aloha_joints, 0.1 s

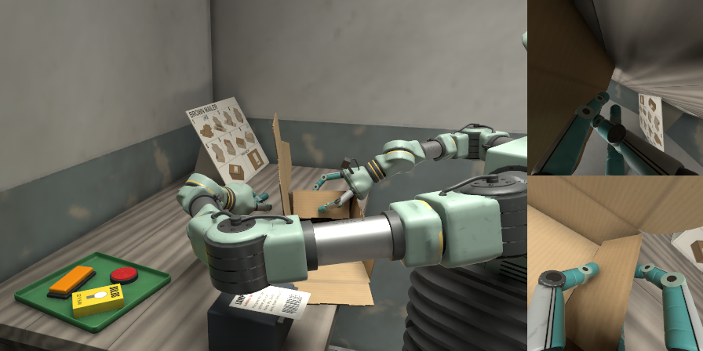R joints 84 36 -91 116 -149 51 -54, 563 4 871, 55 61 -57, 74 -67 0, 48, tips 0 -35 146, 26 18 145, -23 19 145. L joints 77 58 -80 85 -52 57 64, 588 204 904, 28 -88 -39, 37 47 -80, 29, tips 0 -33 130, 13 -12 155, -15 -8 156. Torso joints 225. Base. Camera -179 844 1286, 73 -62 -29, -65 -76 0
[1.348, 1.008, -1.388, 1.488, -0.905, 0.995, 1.125, 0.21, 0.000, -0.033, 0.130, 0.013, -0.012, 0.155, -0.015, -0.008, 0.156, 1.473, 0.637, -1.589, 2.029, -2.598, 0.897, -0.943, 0.34, 0.000, -0.035, 0.146, 0.026, 0.018, 0.145, -0.023, 0.019, 0.145, 0.225, 0.000, 0.000, 0.000]

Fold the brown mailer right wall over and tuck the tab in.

[1.331, 0.869, -1.384, 1.361, -0.884, 1.015, 1.104, 0.21, 0.000, -0.033, 0.131, 0.013, -0.012, 0.155, -0.016, -0.008, 0.156, 1.472, 0.637, -1.589, 2.031, -2.602, 0.898, -0.943, 0.33, 0.000, -0.034, 0.146, 0.026, 0.016, 0.145, -0.023, 0.019, 0.145, 0.225, 0.000, 0.000, 0.000]
